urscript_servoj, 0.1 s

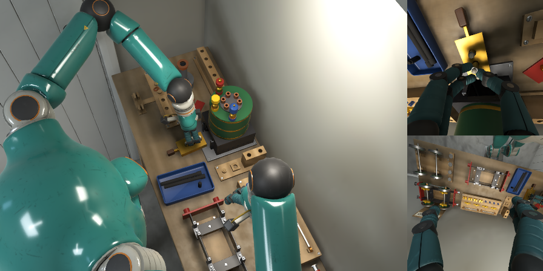R joints 126 98 -73 120 128 -109 -34, 295 -302 405, 1 -1 -100, 0 100 -1, 126, tips 0 -75 146, 12 74 147, -12 74 147. L joints 103 54 -106 111 -93 48 136, 431 94 55, 9 -19 -98, 54 83 -11, 2, tips 0 10 145, 12 -12 147, -12 -5 146. Torso joints 472. Base. Camera 30 -445 1277, 31 38 -87, 80 -61 2
servoj([2.1954, 1.7151, -1.2780, 2.1026, 2.2418, -1.9024, -0.5899]) # right
rq_move(0) # right
set_thumb([0.000, -0.075, 0.146]) # right
set_index([0.012, 0.074, 0.147]) # right
set_middle([-0.012, 0.074, 0.147]) # right
servoj([1.7946, 0.9367, -1.8436, 1.9450, -1.6185, 0.8385, 2.3778]) # left
rq_move(252) # left
set_thumb([0.000, 0.010, 0.145]) # left
set_index([0.012, -0.012, 0.147]) # left
set_middle([-0.012, -0.005, 0.146]) # left
set_torso([0.472])
set_base([0.000, 0.000, 0.0000])

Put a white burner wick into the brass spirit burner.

servoj([1.7785, 0.9271, -1.8484, 1.9361, -1.6379, 0.8291, 2.3848]) # left
rq_move(255) # left
set_thumb([0.000, 0.006, 0.144]) # left
set_index([0.012, -0.006, 0.145]) # left
